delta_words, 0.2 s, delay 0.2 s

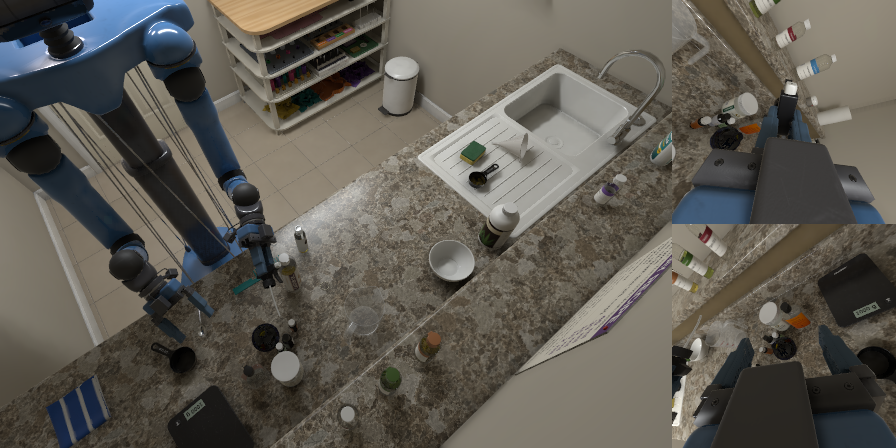R -407 945 277, 64 58 -50, -76 39 -52, 94. L -224 899 405, 30 22 -93, -52 -78 -35, 20. Base. Camera 1215, -4 86 52, 100 4 0

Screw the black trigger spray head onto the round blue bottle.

R right 11 down 41 away 9 tipaway 21 cw 11 tipright 11 L left 16 down 12 near 23 tipaway 9 ccw 19 tipleft 25 close 5 B500500500
